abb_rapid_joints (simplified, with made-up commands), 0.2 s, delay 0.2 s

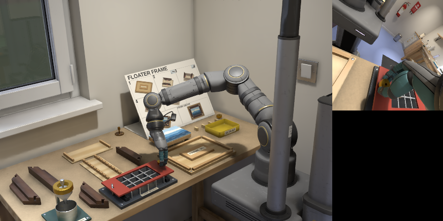R joints 22 60 73 92 -26 77 -100, 374 228 64, 7 -2 -100, -88 47 -7, 19, tips 13 22 104, 18 52 105, 4 55 105. Torso joints 522. Base. Camera -613 993 749, 73 -58 -36, -64 -77 -4
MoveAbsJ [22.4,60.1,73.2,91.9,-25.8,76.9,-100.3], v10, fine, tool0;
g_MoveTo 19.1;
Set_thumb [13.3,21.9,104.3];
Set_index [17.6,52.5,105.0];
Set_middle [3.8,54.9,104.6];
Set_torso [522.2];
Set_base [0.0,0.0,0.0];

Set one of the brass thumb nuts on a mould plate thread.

MoveAbsJ [36.7,43.0,72.5,113.9,-15.1,38.9,-63.3], v500, fine, tool0;
g_MoveTo 4.2;
Set_thumb [12.7,32.7,101.3];
Set_index [17.6,46.4,103.0];
Set_middle [3.3,51.8,103.7];
Set_base [0.2,0.2,0.0];
